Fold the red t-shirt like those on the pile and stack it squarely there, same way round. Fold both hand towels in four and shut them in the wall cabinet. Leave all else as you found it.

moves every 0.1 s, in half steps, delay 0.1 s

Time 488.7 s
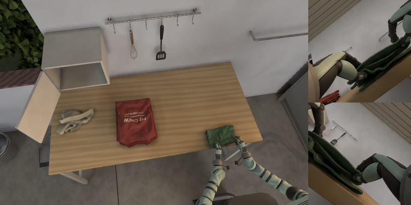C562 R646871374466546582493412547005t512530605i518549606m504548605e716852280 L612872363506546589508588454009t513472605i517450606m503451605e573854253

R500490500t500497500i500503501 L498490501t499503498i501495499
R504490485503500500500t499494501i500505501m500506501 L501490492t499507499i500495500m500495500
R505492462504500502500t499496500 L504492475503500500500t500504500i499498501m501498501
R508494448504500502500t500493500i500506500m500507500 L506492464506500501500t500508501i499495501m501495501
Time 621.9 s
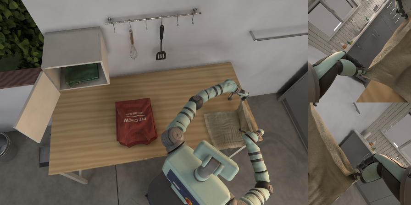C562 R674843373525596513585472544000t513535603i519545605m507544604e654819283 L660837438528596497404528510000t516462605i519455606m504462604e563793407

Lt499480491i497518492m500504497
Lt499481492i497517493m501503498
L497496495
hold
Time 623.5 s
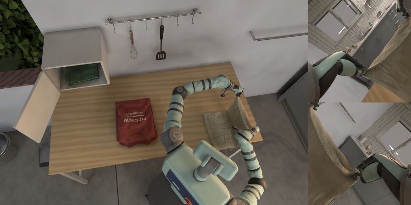C562 R657820370531594516583465543000t513535603i519545605m507544604e647822290 L643815435535594497407535509000t516463605i519456606m505461605e538785418

R453428489504500492500 L453426489499500491500
R460436489503500493500 L460434489497502492500t503463477
R497480495500500497500 L497478495499502498500
R537526504498500504500e541484479 L537522504501500504500
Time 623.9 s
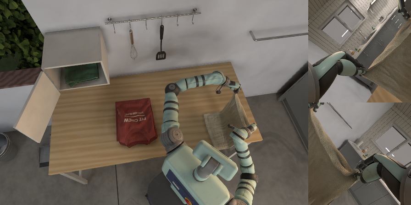C562 R648807369535592519581460542000t513535603i519545605m507544604e638823298 L635802433540592496409540509000t515462605i519456606m504462604e527778420

R561548507496500508500e555480467 L561544507501500509500t502466480i495527485m501509494
R563550507496500508500e548480467 L563546507502500510500t503463477i495529483m501510493
R559548508496500508500e540480470 L556544507501500509500
R552544508497500509500e535480473 L548542506501498509500m501510494
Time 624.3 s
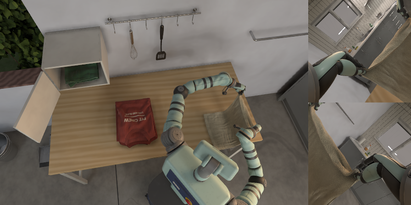C562 R662819371530594515584467543000t513535603i519545605m507544604e649819291 L649813435533594496406533510000t515462605i519455606m503462604e544783417

R542542505497500507500 L538540503502498506500
R537538504499500506500 L530536501502500503500
R534536503499500506500 L527536503503500505500
R534536503498500504500 L527534503502498506500
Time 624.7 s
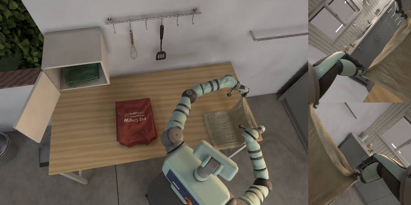C562 R669827373526596513585471544000t513535603i519545605m507544604e652817288 L655822437529596496405529510000t516462605i519455606m504462604e553786413

R534538503498500504500 L526534502501498504500
R529536504 L523534501502500503500
R520532501 L510530498
R509530499 L497526495502500499500
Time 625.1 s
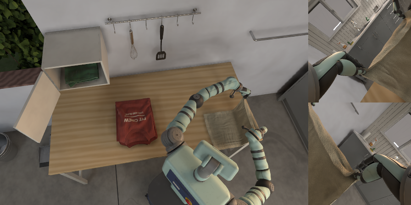C562 R677837374524596512586473544000t513535603i519545605m507544604e654817285 L661831438526597497404526510000t516462605i519455606m504462604e565790406

R502530499e504500495 L491526497t502465480i495527485m501509494
R496524498502500499500 L486522498500498497500t501472486i496523489m500506496
R468500493502500496500 L468500493499498496500t499480491i497518492m500504498
R436476486504500495500 L445476487500500493500t499481492i497517493
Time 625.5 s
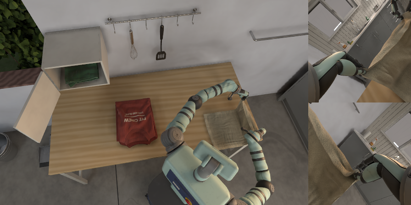C562 R675842374525596513585472544000t513535603i519545605m507544604e654819284 L658835437528596497405528509000t516463605i519455606m504462604e559794409

R420464483504500495500 L431466485500500493500t500477489i497519491m500505497e408490542
R421468482503500493500 L431470485498500494500t501473487i497522489m501505496e417488531
R435496484504500492500 L439496486497502492500t501470484i496524488m501506496e432506518
R452524487504500492500 L450528488499502491500t502467482i496526486m501508495
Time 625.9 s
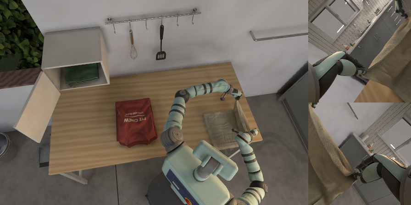C562 R659837371530594516584466543000t513535603i519545605m507544604e648826285 L644831435534594497406534509000t515462605i518455606m504462604e539793417

R463538489503500491500 L456540489498500490500t503464479i496528484m500510494
R463540489503500491500 L455542488498500490500t502465480i495527485m500509494
R460538489506500491500e484518491 L453542489499500488500t502468483i496525487m501508496
R458536488506500491500e484516491 L452540487499500488500t500476489i497521491m500505497
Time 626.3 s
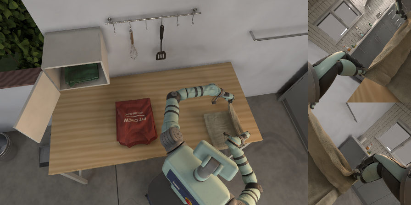C562 R650846369537591519581458542000t513535603i519545605m507544604e643831283 L635841433541591496409542509000t516462605i519455606m504462604e527801416

R460536489504500492500e481518494 L455536488500500490500t499481492i497517493m500503498
R463534489504500492500e481518497 L460536489499502491500t500480492m501503498
R466534490506500491500 L463536489498502490500i498518492
R468532488505500489500 L465534488499500488500
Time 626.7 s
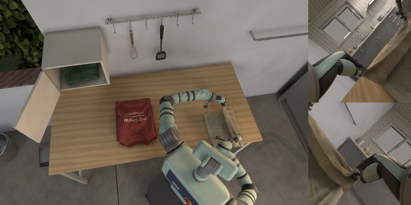C562 R642854367543587523578451540000t513535603i519545605m507544604e639836281 L626850431548587495413549509000t515463605i519456606m504463604e517810413

R466532490503500491500 L463534489499500488500
R464532491504500492500 L462534490498500490500m500504498
R469528490506500491500 L464532491499500491500
R472524491504500492500 L467528491500500490500
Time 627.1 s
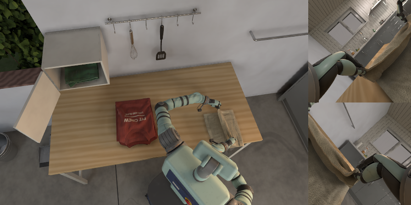C562 R635861366550583526574444538000t513535603i519545605m507544604e633840280 L618858430555583494417555508000t515463605i517456606m503463604e510820407

R474522491504500492500e483508504 L469526490500500490500
R474522491504500492500e483508504 L469526490499500491500
R473520492504500492500e480510502 L469528490499500491500
R473520492504500492500e478510503 L469526490500500493500
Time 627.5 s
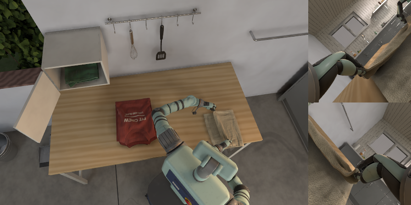C562 R629867365555579528570439537000t513535603i519545605m507544604e629842280 L611864428561579494421561508000t515463605i517456606m503463604e505829399

R478516493504500495500 L473520492500500493500
R481512494502500496500 L481514494500500493500
R484510494502500496500 L484512494499500496500
R485510496502500496500 L484512494499500496500
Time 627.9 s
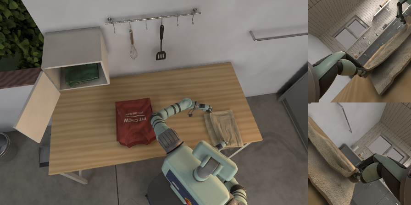C562 R625870364558576530568435535000t513535603i519545605m507544604e625844281 L606869427565576493424565508000t515463605i517456606m503463604e502833394

R484510494502500496500 L484512494499500496500
R485508493503500498500 L484510494499500496500
R492504496 L489506495
hold
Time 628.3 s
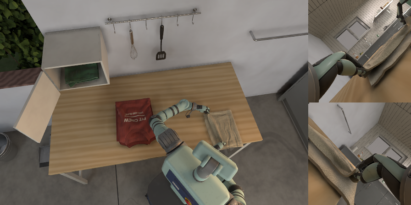C562 R622872363559575531566433534000t513535603i519545605m507544604e623845280 L603872426567574493426567507000t515463605i517456606m503463604e501836391

L500496497
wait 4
L502496499
hold
R499496498500500497500
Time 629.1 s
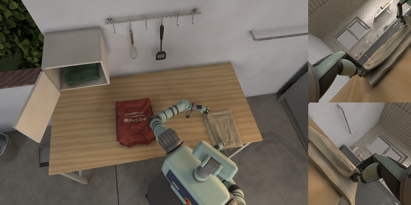C562 R622872363559575531566433534000t513535603i519545605m507544604e623845280 L603872427567574493426567507000t515463605i517456606m503463604e502836391

hold
hold
R494498495 L496498498
R490500492502500499500 L492498496500500497500
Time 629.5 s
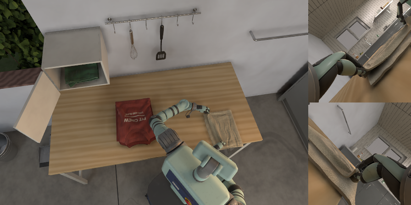C562 R622872364560574531566433534000t513535603i519545605m507544604e623845281 L603872427567574493426567507000t515463605i517456606m503463604e502836391

R487500492 L489500495
R487500492500500497500 L489500495500500497500
R488500494502502496500 L492500496500500497500
R488500494 L492500496500500497500e502512486
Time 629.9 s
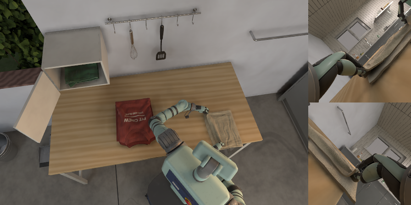C562 R620873363561573531565432534000t513535603i519545605m507544604e621846280 L601872426568573493427568507000t515463605i517456606m503463604e501837390

R488500494502500499500 L492500496499500496500e505516482
R487500492500500497500 L491502494e504512485
R487500492502500496500 L489502495500500497500e500508490
R488498494 L491500497e500506493
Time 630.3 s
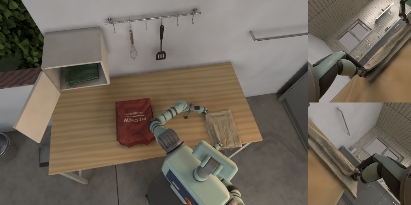C562 R617873362562572532564430533000t513535603i519545605m507544604e618847280 L600873426570571493429570507000t515463605i517456606m503463604e501839387

R492498496
hold
hold
R498498497500500497500 L496496498500500497500
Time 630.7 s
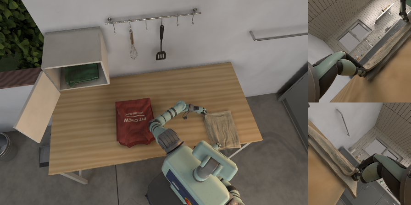C562 R615874361563571532563429532000t513535603i519545605m507544604e617847280 L599874426570571493430571507000t515463605i517456606m503463604e500840386

R495498496502500496500 L493496497499500496500
R492498496502500496500 L493496497499500496500
R492498496502500496500 L494498495499500496500
R495496496t503525488i497483492m497492496 L495496496t499485494i499513494m501499499
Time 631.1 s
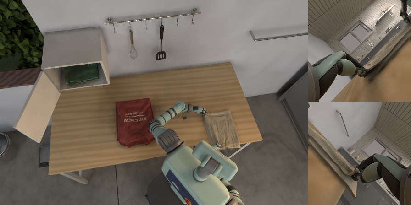C562 R615874361564569533561428532000t513535603i519545605m507544604e616848280 L598873426572569493431572507000t515463605i517456606m503463604e500841385

R498494497t501508497i498495497m497498499 Lt498493497i500508497m500497500e504506495
R498494497t500496501i499504500m497504501 L499492498t498505499i501495500m500490501
R498494497t501496501 Lt497501499i502502499m500495501
R498492497t501492501i499506500m499507500 L499494498t496506499i501498499m500488503
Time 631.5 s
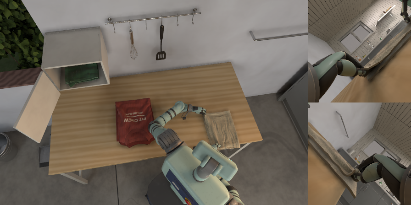C562 R614873361565568533561427531001t512533604i518547605m504547605e615848280 L597873426573568493432573507000t516465605i517452606m503460603e500842383

Ri499504500m500504500 L498494497t496504499i501502498m500492502
R498494497t500494500i500505500m500505500 L498492497t496510499i500496498m500486502
R498494497t500498500i500502500m500502500 L499492498t498504499i500498499m500495500
R498494497t500497500i500504500m500504500 L499492498t500507500i499493500m500494500
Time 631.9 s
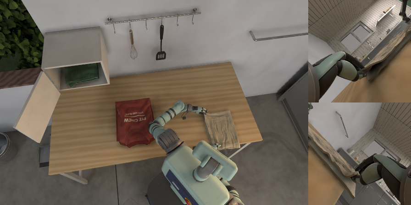C562 R613872361565568533561427531014t513526605i517552605m503552605e615848279 L597872426573568493432573507009t512471604i518452604m503448606e500841383

R497494495i500502500m500502500 L498492497t501503501i500495501m500499500
R495494496t500496500i500504500m500504500 L496492498t501505501i500493501m500496500
R495494496i500502500m500502500 L496492498501500502500i500496501m500498500
R495492496500500503500t500496500i500504500m500504500 L496494498t500504500i500495500m500496500
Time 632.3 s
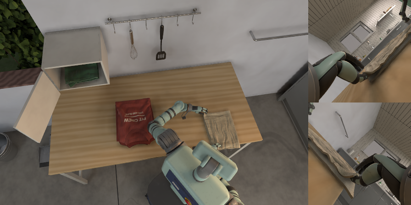C562 R612872360565568533561427531020t513523605i517556605m503556605e615848279 L596871426573568493432573507019t512476605i518445605m503444606e499841384

R495492496i500502500m500502500 L496494498t500502500i500499500m500499500
R495494496t500496500i500504500m500504500 L496492498t500504500i500496500m500496500
R495494496e502496503 L496494498
R497496495 L496496498
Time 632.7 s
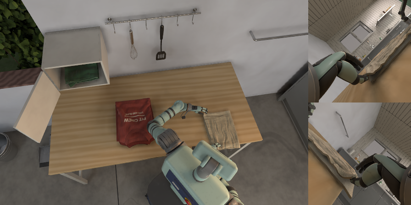C562 R611871360564569533562428532027t513519605i518559605m503559605e615848279 L595871426572569493431572507026t512480605i518441605m503441606e498840384

L498496497
hold
L500496497501500502500
hold
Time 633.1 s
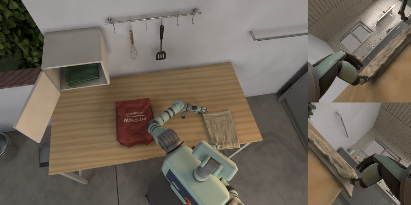C562 R611871360564569533562428532030t513518605i518561605m503561605e615848279 L595871426572569493431572507030t512481605i518439605m503439606e497840384

hold
R492496491t500499500i500501500m500501500 L497490500t501502500i500499500m500499500
R485494486t500498500i500502500m500502500 L497484502
R481494484 L497480502t500502500i500498500m500498500
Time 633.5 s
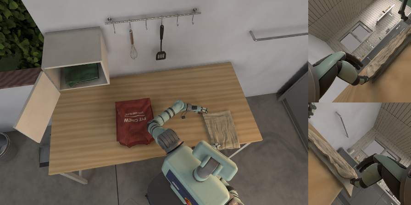C562 R610871359564569533562428532031t512518605i518561605m503561605e614849278 L595870426572569493431572507031t513482605i518439605m503439606e497840384

R481496484t500498500i500502500m500502500 L497480502t500502500
R481496484t500498500 L497482502t500502500i500498500m500498500
R484494484t500497500i500502500m500502500 L498480504t500502500
R488484486502498499500t500496500i500503500m500504500 L500468500499496498500t500504500i500496500m500496500
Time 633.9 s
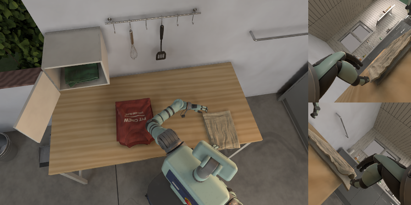C562 R606870356564569533561428532034t512516605i518563605m503563605e612850277 L594867427572569493431572507034t513484605i518437606m503437606e496839385

R494472487502498496500t500498500i500502500m500502500 L505456497499492496500t500502500i500498500m500498500
R496466488503498493500t500495500i500505500m500505500 L508452494500490493500t500506500i500494500m500494500
R496464488503498493500t500498500i500502500m500502500e511498502 L510452493500490493500t500502500i500498500m500499500
R495464489504496495500t501493500i500507500m500507500 L510452493500488493500t500507500i500494500m500494500
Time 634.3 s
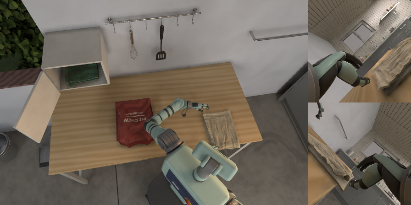C562 R604865354565567535559426532041t512513605i518566605m503566605e612850275 L595859427574567496433574503041t513487605i518434606m503434606e493837385

R499464491504496495500t501498500i500502500m500502500 L510454493500488493500t500502500i500499500m500499500e486492500
R513466491504496492500t500493500i500507500m500506500 L515462490501486492500t500507500i500493500m500493500
R528464491504494492500t500498500i500501500m500501500 L524472486501482492500t500502500i500498500m500498500
R536464492504492492500t500493500i500507500m500507500 L529476485501480492500t500507500i500493500m500493500
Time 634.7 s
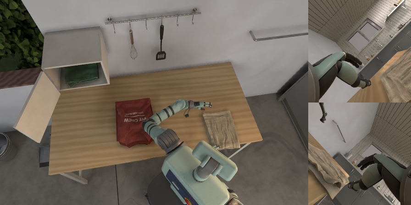C562 R606857352567563539554422532053t513507605i518572605m503572605e619849274 L598849426578563505437578496052t512493605i518428606m503428606e490837384

R536466492506490491500t500498500i500502500m500502500 L529474485502480489500t500503500i500498500m500498500
R534466493507490493500t500493500i500507500m500507500 L529474485502480489500t500508500i500493500m500493500
R531466493505492494500 L526476485501482492500
R518478495504496495500t500495500 L515484490501490494500
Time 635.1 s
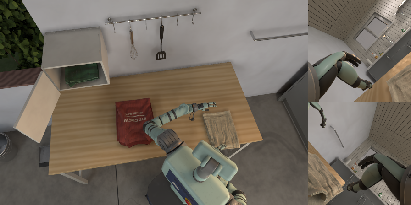C562 R614850351567557547547418532063t513501605i518578605m503577605e630845273 L605844424580557518444582488064t512499605i518423606m503423606e492838383

hold
hold
hold
hold
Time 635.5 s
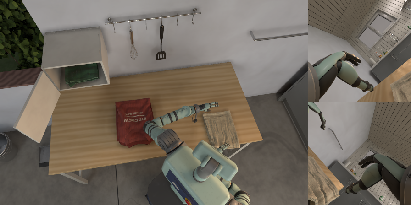C562 R615848351568556548546417532069t512498605i518580605m503580605e631844273 L606843423581556520446583486070t512502605i518420606m503420606e492839382

B500496505
B499490513
R504496495500500500500 B498482522
B498475531
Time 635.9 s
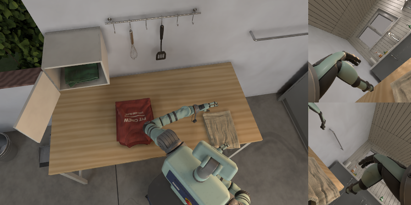C562 R615848351567556550545417533070t512498605i518580605m503580605e634844272 L604843423580556522447583484070t512502605i518420606m503420606e491839377

B498468541
R501498494 L503494493 B498462548
B497456556
B497452562
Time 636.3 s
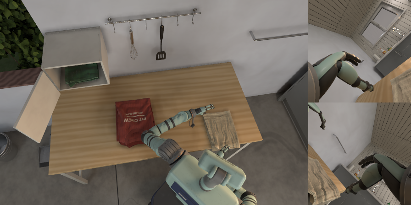C562 R616848346560556558540417539070t512498605i518580605m503580605e646844271 L595843416576556533449583478070t512502605i518420606m503420606e489839354

B497448567
B498443572
B498440576
B498438578
